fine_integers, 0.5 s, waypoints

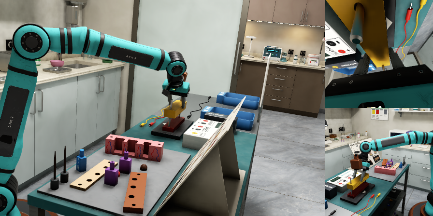R 499 601 121, -8 49 -87, -99 -17 0, 49. Camera 1084 -755 480, -42 87 -25, 88 46 10
49942,60123,12119,-21031,17793,5541,4943

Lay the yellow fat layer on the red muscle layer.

49942,60122,7519,-21023,17918,5537,3025
